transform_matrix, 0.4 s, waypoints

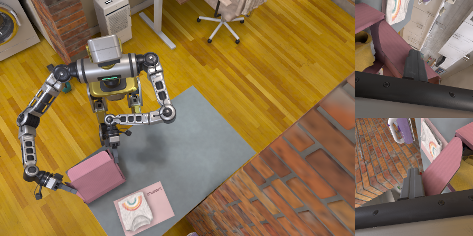R 620 -237 187, 50 81 -31, -31 -17 -94, 0. L 508 -29 183, 95 -2 -32, 32 17 93, 0. Base. Camera 922 80 1546, -39 16 -90, 21 97 8
right matrix: 0.807 -0.313 0.501 0.620 -0.565 -0.165 0.808 -0.237 -0.170 -0.935 -0.310 0.187; gripper: 0.000
left matrix: -0.035 0.317 0.948 0.508 0.984 0.174 -0.022 -0.029 -0.172 0.932 -0.318 0.183; gripper: 0.000
base: 0.000 0.000 0.000

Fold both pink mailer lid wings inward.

right matrix: 0.809 -0.317 0.496 0.648 -0.563 -0.169 0.809 -0.269 -0.172 -0.933 -0.315 0.188
left matrix: -0.031 0.316 0.948 0.505 0.984 0.177 -0.027 0.013 -0.176 0.932 -0.316 0.188
